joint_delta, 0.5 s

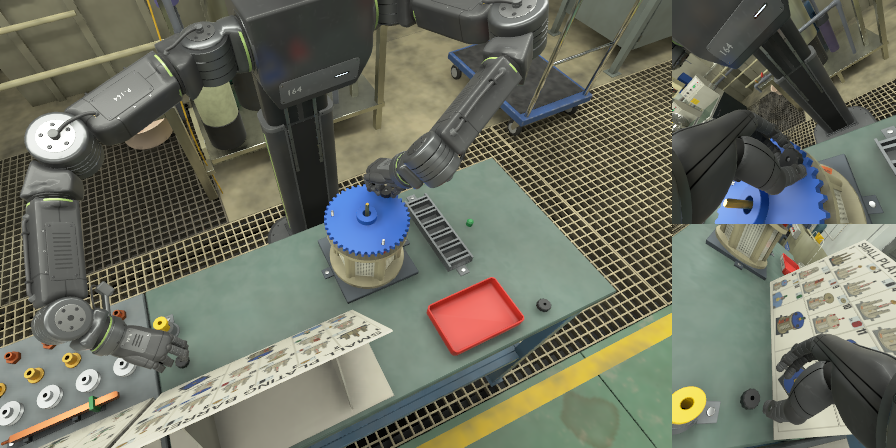R joints 85 75 -111 63 142 -60 -91, 476 -506 81, 0 0 -100, 54 84 0, 36, tips 13 15 104, 20 64 105, 5 63 105, -8 34 56, -18 33 50. L joints 102 18 -111 91 140 -78 -104, 400 10 181, -1 -1 -100, 95 30 -1, 15, tips 20 -24 104, 20 -55 106, 3 -48 104, -8 -35 48, -18 -35 43. Torso joints 770. Base. Camera 837 -281 824, -53 21 -82, 44 90 -6

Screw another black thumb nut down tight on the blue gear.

R500500500500500500500501t500500500i500500500m500500500r500500499l500500499 L504505500507500505509508t500506500i503495500m500494501r500501502l500501502 B500500500
